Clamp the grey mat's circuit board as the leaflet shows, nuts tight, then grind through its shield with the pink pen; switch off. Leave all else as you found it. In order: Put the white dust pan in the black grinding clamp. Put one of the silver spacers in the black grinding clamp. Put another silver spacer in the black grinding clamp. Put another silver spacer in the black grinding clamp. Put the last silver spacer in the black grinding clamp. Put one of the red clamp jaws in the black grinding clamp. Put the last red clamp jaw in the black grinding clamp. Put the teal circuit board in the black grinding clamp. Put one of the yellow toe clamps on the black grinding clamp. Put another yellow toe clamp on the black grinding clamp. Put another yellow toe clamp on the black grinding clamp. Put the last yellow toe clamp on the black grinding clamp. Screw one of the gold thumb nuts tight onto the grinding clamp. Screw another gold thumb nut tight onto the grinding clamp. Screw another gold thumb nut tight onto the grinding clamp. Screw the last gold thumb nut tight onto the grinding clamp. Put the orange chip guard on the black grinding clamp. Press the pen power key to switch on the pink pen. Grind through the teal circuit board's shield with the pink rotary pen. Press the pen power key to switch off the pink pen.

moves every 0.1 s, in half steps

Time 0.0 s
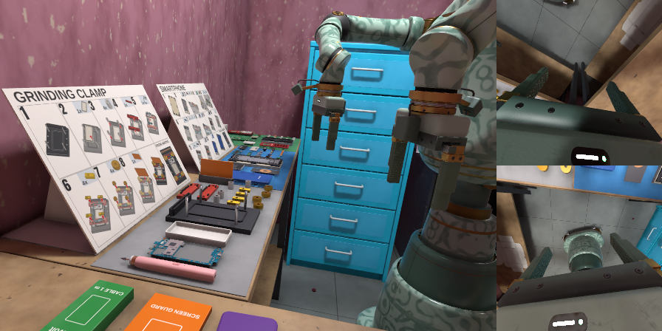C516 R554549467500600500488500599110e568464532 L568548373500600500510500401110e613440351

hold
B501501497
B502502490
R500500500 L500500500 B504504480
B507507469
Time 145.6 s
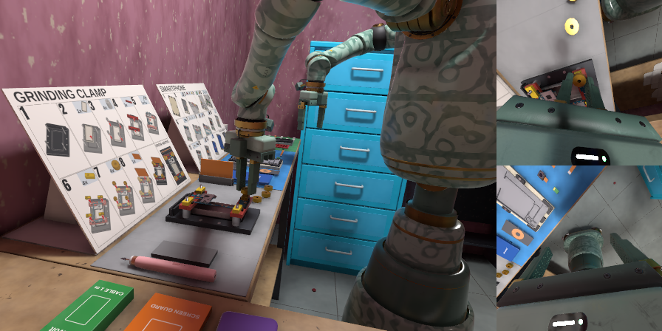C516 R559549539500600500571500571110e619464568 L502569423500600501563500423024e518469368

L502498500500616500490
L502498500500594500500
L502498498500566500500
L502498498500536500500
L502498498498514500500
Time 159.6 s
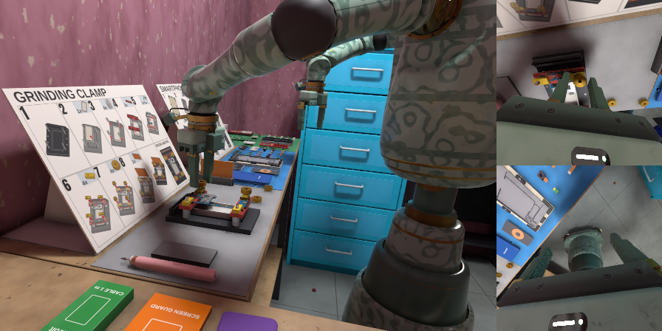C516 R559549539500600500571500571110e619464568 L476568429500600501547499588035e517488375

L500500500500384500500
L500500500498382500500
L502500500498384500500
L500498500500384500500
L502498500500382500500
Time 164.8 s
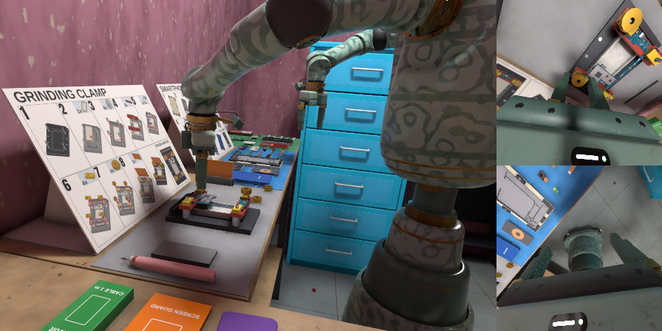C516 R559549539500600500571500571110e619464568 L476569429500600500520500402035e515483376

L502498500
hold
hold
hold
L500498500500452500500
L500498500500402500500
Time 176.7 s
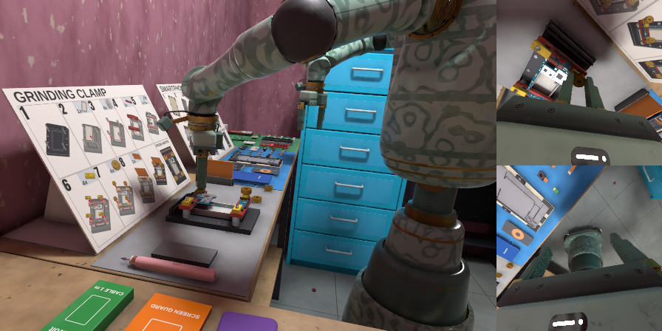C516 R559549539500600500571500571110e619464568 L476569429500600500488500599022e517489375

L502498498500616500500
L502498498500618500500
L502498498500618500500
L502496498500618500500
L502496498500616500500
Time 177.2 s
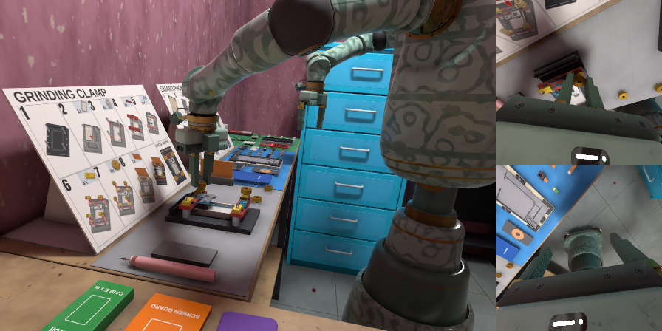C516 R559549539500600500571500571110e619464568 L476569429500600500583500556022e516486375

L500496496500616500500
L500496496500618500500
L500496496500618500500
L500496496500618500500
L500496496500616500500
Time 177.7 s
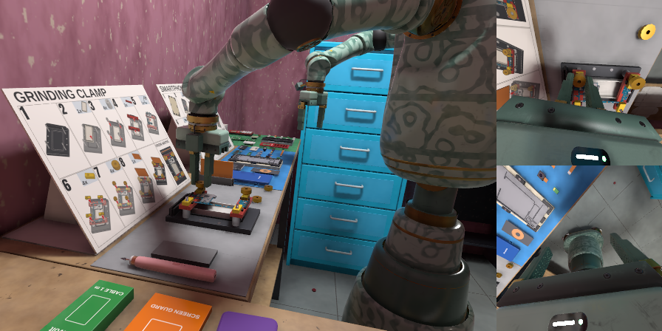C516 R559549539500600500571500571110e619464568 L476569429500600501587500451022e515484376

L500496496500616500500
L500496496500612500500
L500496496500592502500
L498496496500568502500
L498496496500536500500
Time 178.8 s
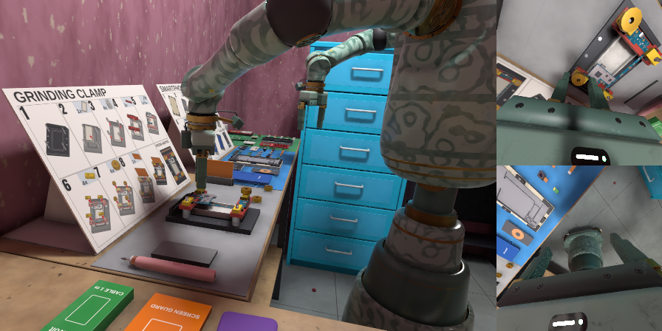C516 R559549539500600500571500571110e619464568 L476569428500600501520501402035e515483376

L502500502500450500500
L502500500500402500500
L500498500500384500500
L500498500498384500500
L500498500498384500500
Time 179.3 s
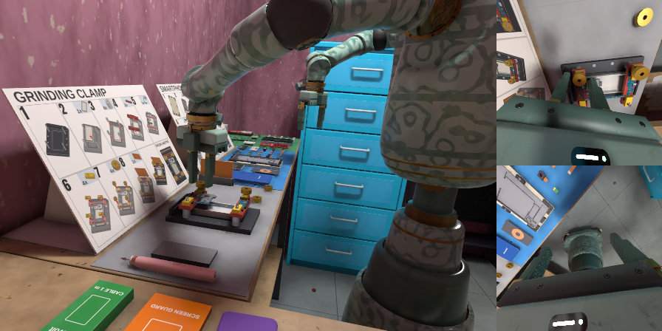C516 R559549539500600500571500571110e619464568 L476569429500600500589500455035e515484376

L502500500500384500500
L502500500500382502500
L500498500500382502500
L500498500500382500500e506512498
L500500500500384500500
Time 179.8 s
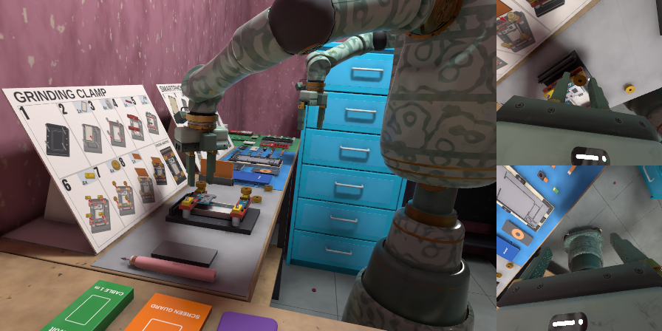C516 R559549539500600500571500571110e619464568 L476568429500600500580500560035e516486375

L502500500500384500500
L500498500500384500500
L502500500500382500500
L502500500500382500500
L502498500500384500500
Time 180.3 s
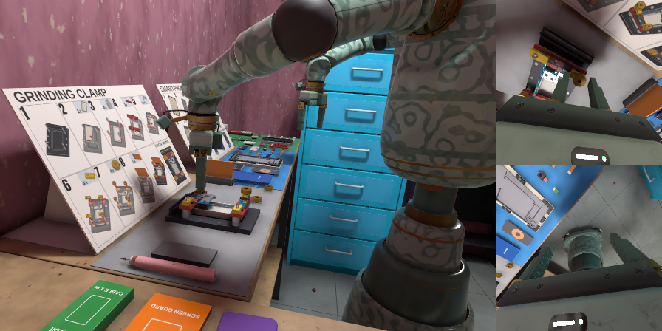C516 R559549539500600500571500571110e619464568 L476569429500600501483499599035e517488375

L500500500498384500500
L500500500498384500500
L500498500500382500500e510522497
L502498500500382500500
L502500500500384500500
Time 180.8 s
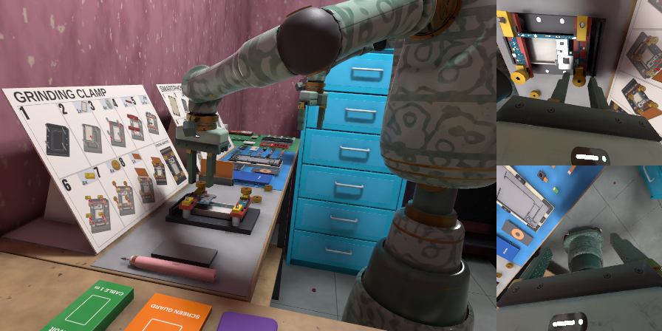C516 R559549539500600500571500571110e619464568 L476569429500600500408500540035e519493374

L502500500500384500500
L500500500500384500500
L502500500500382500500
L502500500498386500500
L502500500498408498500
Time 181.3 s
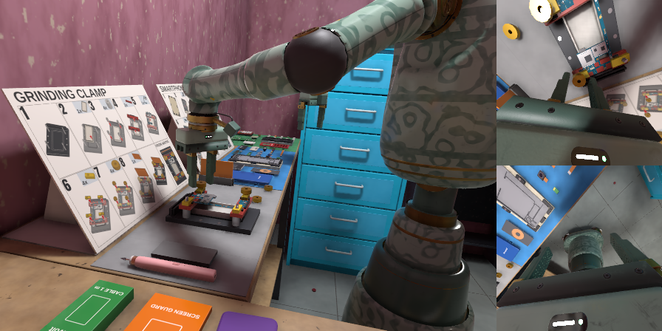C516 R559549539500600500571500571110e619464568 L476569429500600500428500431035e523500375

L500498500500434500500e512524505
L500498500500464500500
L502500500500488500481
hold
hold
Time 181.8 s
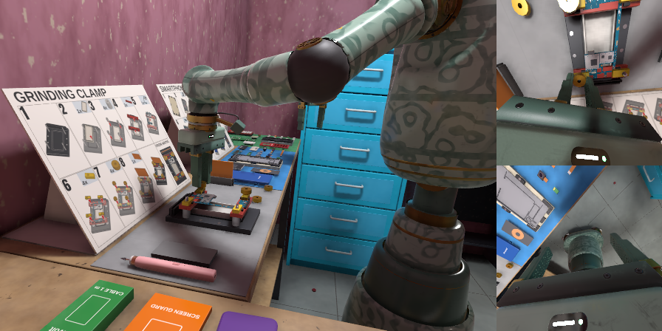C516 R559549539500600500571500571110e619464568 L476569429500600500446500416023e524503376

hold
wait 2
L500500498500550500490
L500500498500600500500
L500500498500620500500
L500498498500620500500
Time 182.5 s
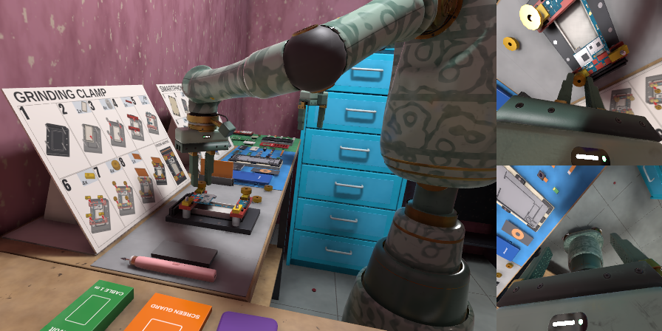C516 R559549539500600500571500571110e619464568 L476569429500600500408500461022e522498375

L500498498500618500500
L500498500500618500500
L500498498500620500500
L500498498500620500500
L500498498500620500500
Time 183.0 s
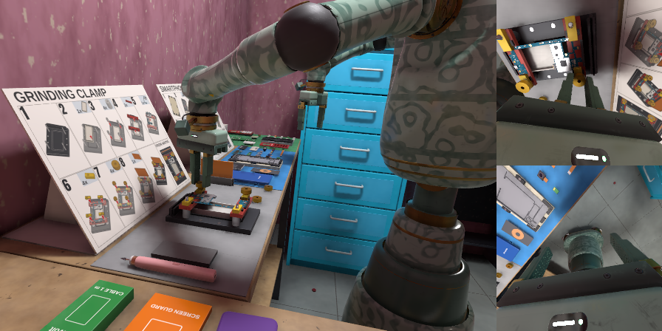C516 R559549539500600500571500571110e619464568 L476569429500600500424500565022e518491375

L500498498500618500500
L500498498500618500500
L502498498500618500500
L502498498502618500500
L502498498502618500500
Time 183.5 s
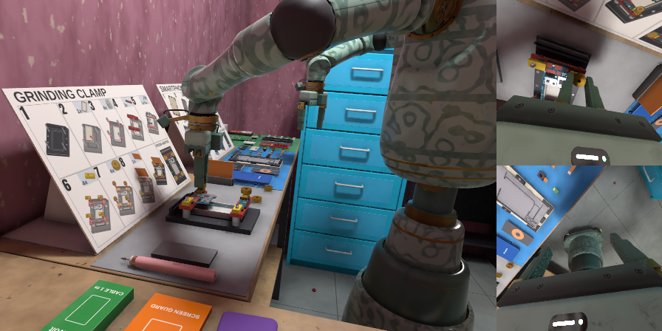C516 R559549539500600500571500571110e619464568 L476569429500600500525500597022e517487375

L502498498500620500500
L500498498500620500500
L500498498500620500500
L500498496500618500500
L500498496500620500500
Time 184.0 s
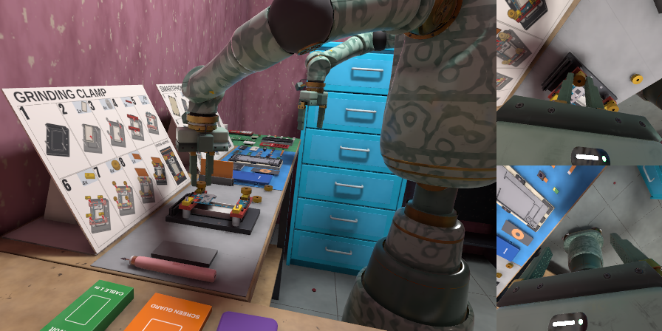C516 R559549539500600500571500571110e619464568 L476569429500600500598500520022e516485375

L500498496500620500500
L500498498500620502500
L500498500500620500490
L502498500500610500490
L502498500500592500500
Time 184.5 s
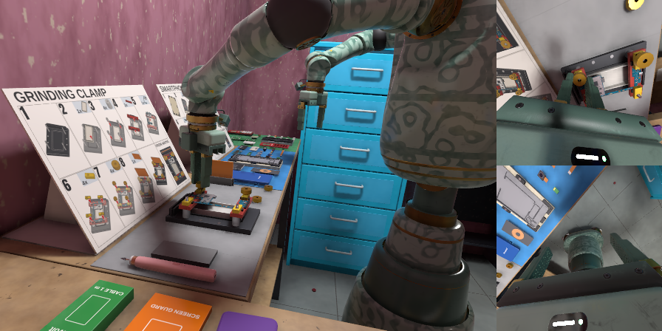C516 R559549539500600500571500571110e619464568 L476569429500600500564500423023e515483376

L502498500500554500500
L502498498500520500500
hold
hold
hold
hold
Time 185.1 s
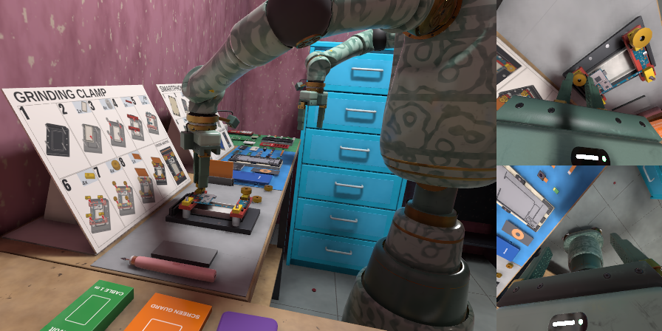C516 R559549539500600500571500571110e619464568 L476569429500600501544501410024e515483376

L502498498500500500510
L502498498500500500507
hold
hold
L500492502
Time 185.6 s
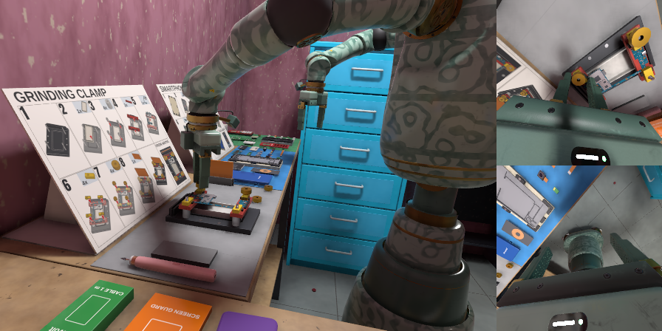C516 R559549539500600500571500571110e619464568 L476569428500600501544501410031e515483375

L502480502500496500500
L512472505500476500500
L531470510500444500500
L547476517500420500500
L560486524500410500500
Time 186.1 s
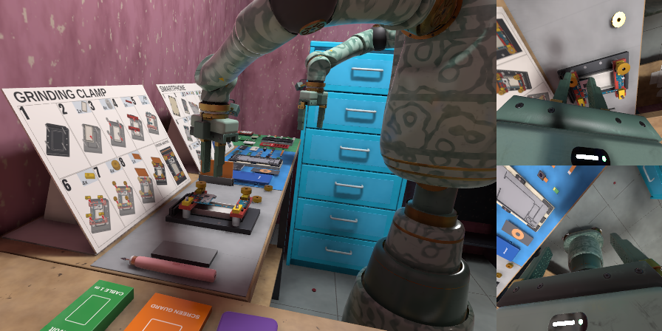C516 R559549539500600500571500571110e619464568 L482562431499600501573501432031e516479373

L566496526500404498500
L566504526500402498500
L566508526500402500506
L566514526500402500500
L564520524500402500500
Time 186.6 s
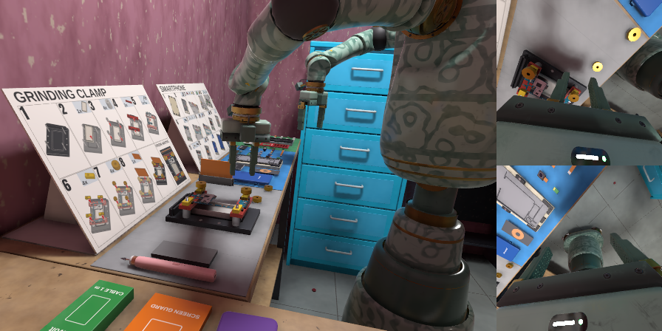C516 R559549539500600500571500571110e619464568 L501564438500600500597500525037e516481373

L560528522500404500500
L547534517500416500500
L529534512502436500500
L514530505502460500500
L504522502
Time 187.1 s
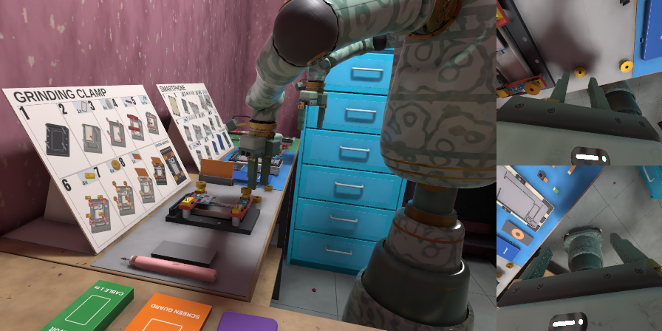C516 R559549539500600500571500571110e619464568 L510573442500600501566500575037e518490375

L500514500
L502506500500500500500
hold
hold
L500498498
hold
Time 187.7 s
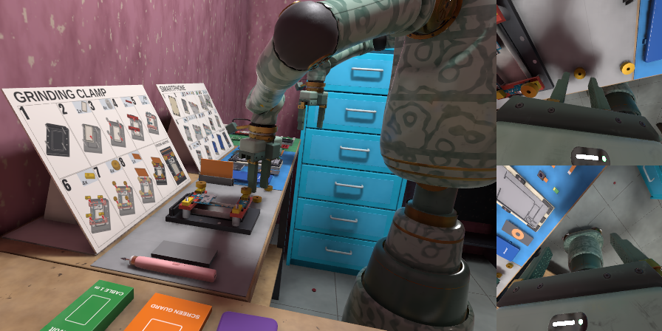C516 R559549539500600500571500571110e619464568 L510574442500600501566500575037e518491375

hold
hold
hold
L500516502
L500532504498498500500
L502532502
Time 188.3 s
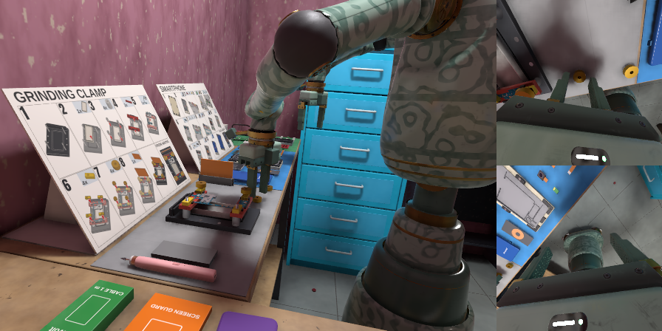C516 R559549539500600500571500571110e619464568 L510578442500600500566500575037e519494376

L500524500500500500500
L500516500
L500510500
hold
hold
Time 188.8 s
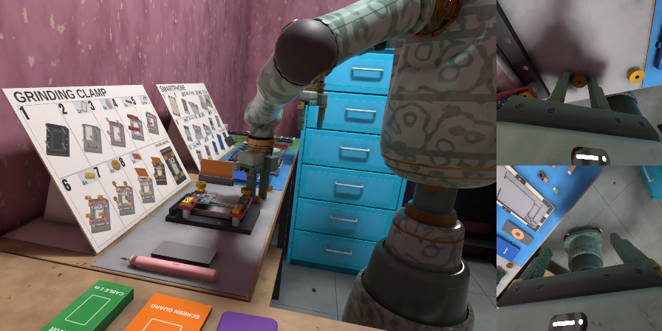C516 R559549539500600500571500571110e619464568 L510582442500600500566500575037e519496377

L502498500500500500479
hold
hold
L500500500
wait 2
L500490500500494500490
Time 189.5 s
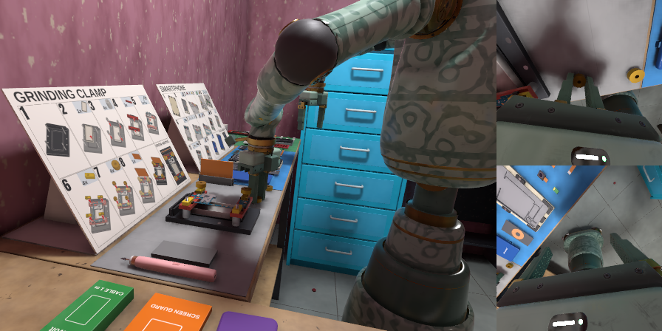C516 R559549539500600500571500571110e619464568 L510582442500600500565500576022e519496377

L500480500500486500500
L500464496500462500500
L497452488500438500500
L492442474500416500500
L489440461500402500500
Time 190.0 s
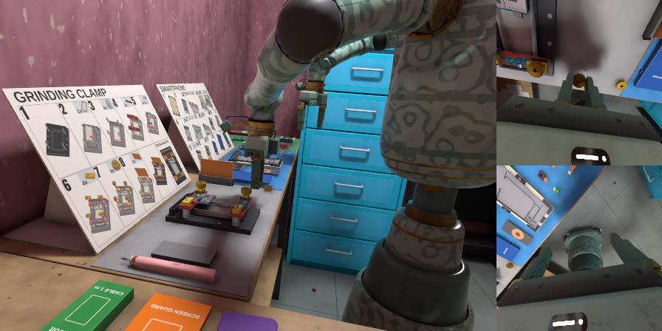C516 R559549539500600500571500571110e619464568 L509570438500600501517499599022e519488373

L484448447500396498500
L482456439500394498500
L479466433500396500500
L477474429500394500500
L477482427500394500500
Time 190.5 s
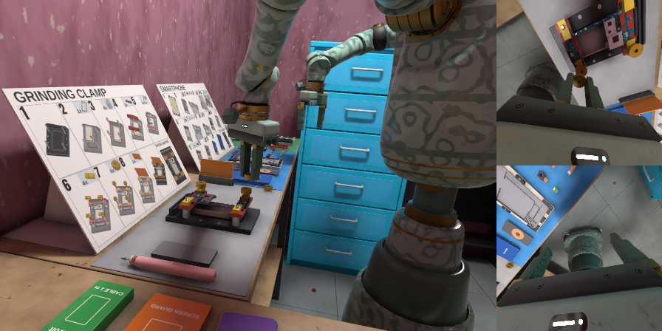C516 R559549539500600500571500571110e619464568 L503560421500600501427499568022e518459369

L477490425500396500500
L477500423500396500500
L477508427500398500500
L484516445498414500500
L489522463498436500500
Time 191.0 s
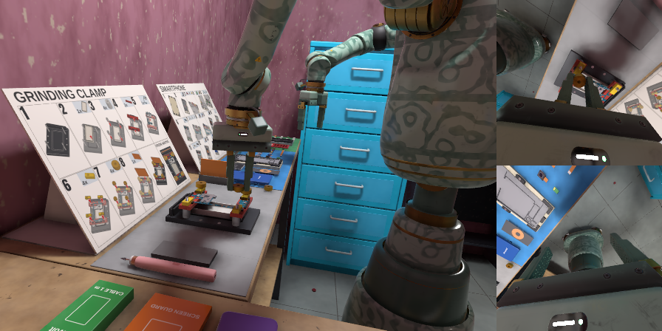C516 R559549539500600500571500571110e619464568 L498562404500600501401500487022e522449368

L497524480500464500500
L500520494500488500500
hold
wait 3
L502500500
hold
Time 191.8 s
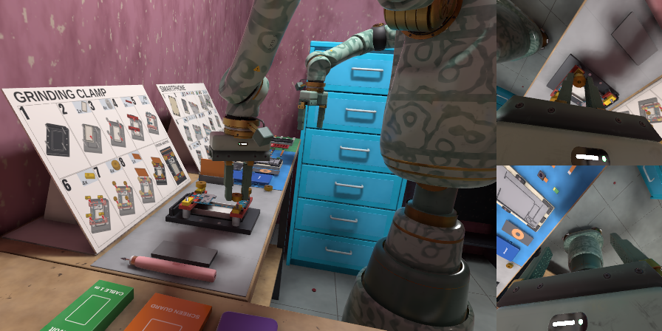C516 R559549539500600500571500571110e619464568 L497566402500600500403500477022e521452367

hold
hold
L502500502502500500500
L504502504
L504502502
L502504500
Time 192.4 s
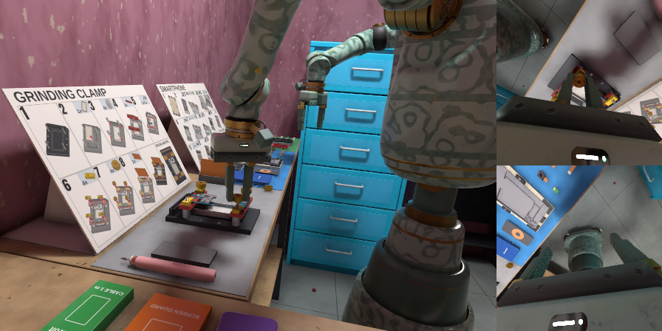C516 R559549539500600500571500571110e619464568 L498567403500600501403500477022e521452367

L502508500
L502512500
L500510500
L500508500
hold
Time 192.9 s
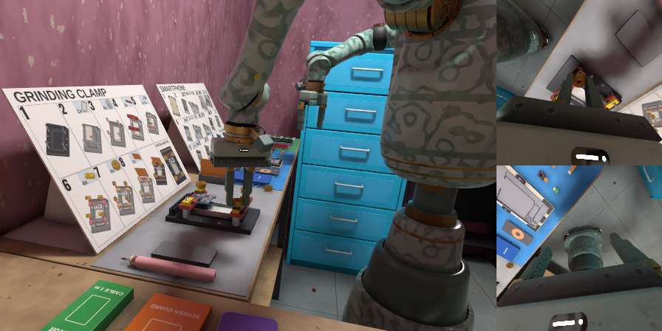C516 R559549539500600500571500571110e619464568 L498569403500600501403500477022e521455367

L502504500
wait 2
L502504500500548500500
L502504500500598500500
L502504500500618502500
L502504500500620502500
